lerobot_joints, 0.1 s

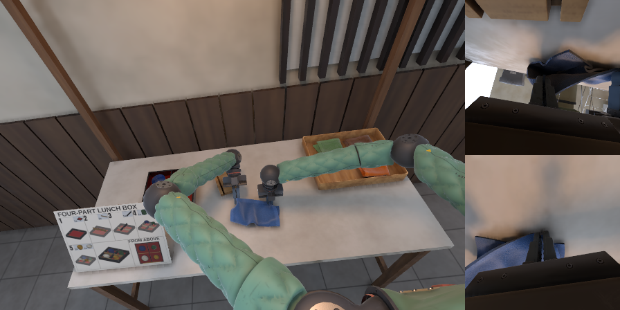R joints 74 2 -105 82 -104 72 -95, 683 246 816, 0 1 -100, 0 -100 -1, 6. L joints 77 46 -111 77 116 -106 30, 675 401 858, -82 0 -57, 0 -100 0, 3. Torso joints 798. Base. Camera 46 353 1878, 67 4 -74, -6 -99 -10
{"right_j1.pos": 74.3, "right_j2.pos": 2.2, "right_j3.pos": -105.5, "right_j4.pos": 82.0, "right_j5.pos": -104.4, "right_j6.pos": 71.8, "right_j7.pos": -95.5, "right_grip.pos": 5, "left_j1.pos": 77.2, "left_j2.pos": 45.5, "left_j3.pos": -110.8, "left_j4.pos": 76.9, "left_j5.pos": 115.6, "left_j6.pos": -106.4, "left_j7.pos": 30.0, "left_grip.pos": 3, "t1.pos": 798.0, "forward.pos": 0.0, "left.pos": 0.0, "turn_left.pos": 0.0}

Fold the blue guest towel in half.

{"right_j1.pos": 74.2, "right_j2.pos": 2.0, "right_j3.pos": -105.6, "right_j4.pos": 81.8, "right_j5.pos": -104.4, "right_j6.pos": 71.9, "right_j7.pos": -95.5, "right_grip.pos": 7, "left_j1.pos": 77.2, "left_j2.pos": 45.5, "left_j3.pos": -110.8, "left_j4.pos": 76.9, "left_j5.pos": 115.6, "left_j6.pos": -106.5, "left_j7.pos": 29.9, "left_grip.pos": 0, "t1.pos": 797.7, "forward.pos": 0.0, "left.pos": 0.0, "turn_left.pos": 0.0}
